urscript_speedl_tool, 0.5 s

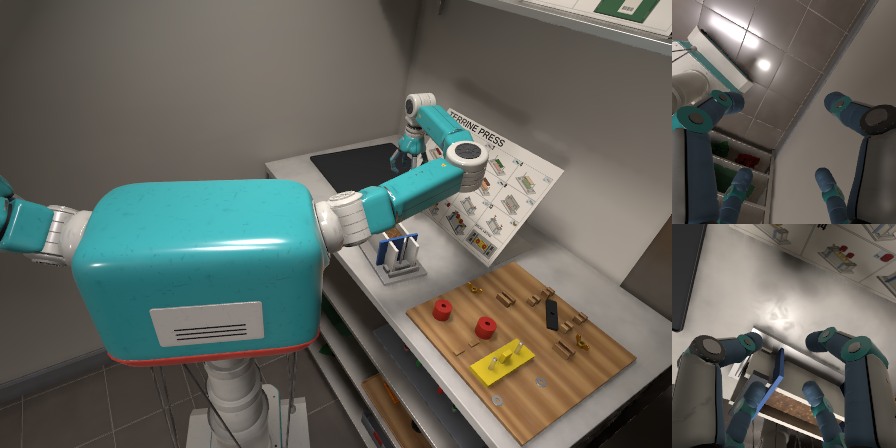R 266 645 1105, 0 100 2, 12 2 -99, 53, tips 0 -33 123, 33 0 123, 0 33 124, -33 0 123. L -746 643 756, 0 100 -1, -98 0 -22, 89, tips 0 51 123, 51 0 123, 0 -51 123, -51 0 123. Base. Camera 831, 4 62 78, 100 -6 0

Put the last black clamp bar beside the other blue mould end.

speedl(in_tool([-0.001, 0.001, -0.001, 0.00, 0.00, 0.00]), a=5) # right
rq_move(149) # right
set_thumb([0.000, 0.000, 0.000]) # right
set_index([0.000, 0.000, 0.000]) # right
set_middle([0.000, 0.000, 0.000]) # right
set_ring([0.000, 0.000, 0.000]) # right
speedl(in_tool([0.002, 0.002, 0.001, 0.00, 0.00, 0.00]), a=5) # left
rq_move(74) # left
set_thumb([0.000, 0.000, 0.000]) # left
set_index([0.000, 0.000, 0.000]) # left
set_middle([0.000, 0.000, 0.000]) # left
set_ring([0.000, 0.000, 0.000]) # left
set_base([-0.206, 0.004, -0.024])
